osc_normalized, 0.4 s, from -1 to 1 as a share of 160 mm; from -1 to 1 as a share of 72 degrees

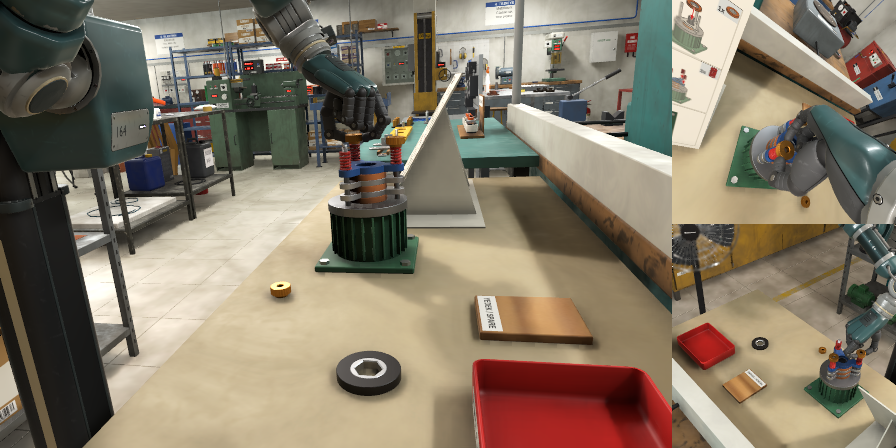R 472 -14 170, -1 1 -100, 89 -45 -1, 15, tips 18 25 107, 18 65 107, 6 45 65, -10 43 58, -22 41 52. Base. Camera 484 -772 264, -6 96 -28, 100 5 -7

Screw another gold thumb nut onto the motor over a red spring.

[0.013, -0.005, -0.004, 0.003, 0.000, 0.602, 0.53, -0.010, -0.039, -0.003, -0.006, 0.034, 0.001, 0.000, -0.008, 0.044, 0.000, -0.013, 0.033, 0.005, -0.003, 0.023, 0.001, -0.001, -0.001]
